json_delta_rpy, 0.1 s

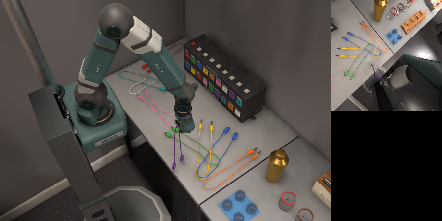R 335 -125 335, -18 62 -77, 13 -76 -64, 0, tips 15 39 125, 16 53 126, 7 44 65. Base. Camera -37 -884 1497, 24 57 -78, 89 -46 -6

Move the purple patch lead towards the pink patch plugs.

{"arm": {"position": {"x": 1.2, "y": -0.3, "z": -3.0}}}
